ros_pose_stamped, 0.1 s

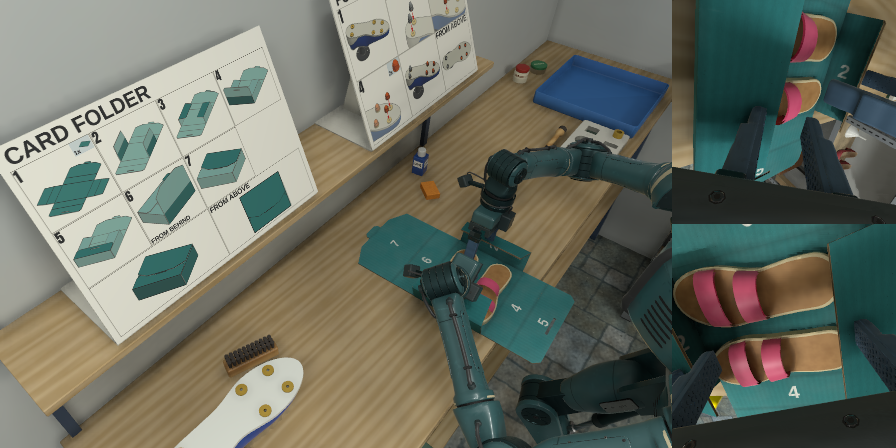R 403 -195 894, 5 15 -99, -30 -94 -16, 110. L 411 -82 895, -21 -66 -72, -22 -68 70, 30. Base. Camera 432 656 1760, 24 -66 -71, -94 -34 0
right_pose: {position: {x: 0.4033, y: -0.1952, z: 0.8945}, orientation: {x: -0.985, y: 0.152, z: -0.012, w: 0.077}}
right_gripper: {position: 0.1100}
left_pose: {position: {x: 0.4110, y: -0.0818, z: 0.8953}, orientation: {x: 0.915, y: -0.146, z: -0.058, w: 0.371}}
left_gripper: {position: 0.0301}
base: {forward: 0.0000, left: 0.0000, turn_left: 0.000}

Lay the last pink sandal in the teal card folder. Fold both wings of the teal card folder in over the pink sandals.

right_pose: {position: {x: 0.4082, y: -0.1811, z: 0.8826}, orientation: {x: -0.987, y: 0.152, z: -0.007, w: 0.050}}
right_gripper: {position: 0.1099}
left_pose: {position: {x: 0.4079, y: -0.0914, z: 0.8888}, orientation: {x: 0.881, y: -0.140, z: -0.071, w: 0.446}}
left_gripper: {position: 0.0302}
